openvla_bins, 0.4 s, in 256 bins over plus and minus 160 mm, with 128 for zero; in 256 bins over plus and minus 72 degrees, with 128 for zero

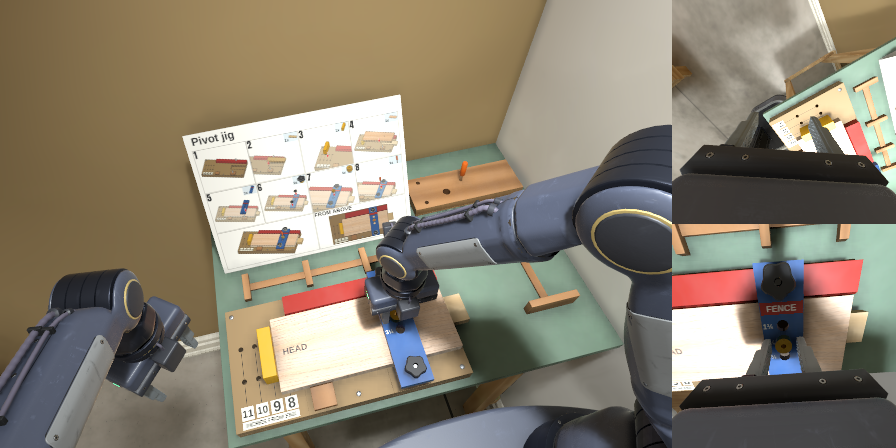R 110 161 780, 5 57 82, 97 -23 10, 36. L -240 211 637, 5 57 82, 38 -77 51, 73. Base. Camera 1673, -4 -57 -82

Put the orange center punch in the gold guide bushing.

140 91 119 128 128 128 83 128 128 128 128 128 128 169 128 128 128
